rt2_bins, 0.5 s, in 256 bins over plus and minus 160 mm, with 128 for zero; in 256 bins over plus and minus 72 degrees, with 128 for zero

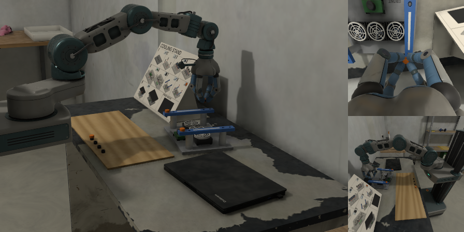R 738 12 132, 0 0 -100, 89 46 0, 13, tips 0 -17 155, 15 0 156, 0 15 155, -16 0 156. Base. Camera -313 -1392 641, 52 80 -32, 84 -54 1

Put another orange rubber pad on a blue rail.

0 128 128 128 128 128 128 255 128 128 128 128 128 128 128 128 128 128 128 128 149 128 128
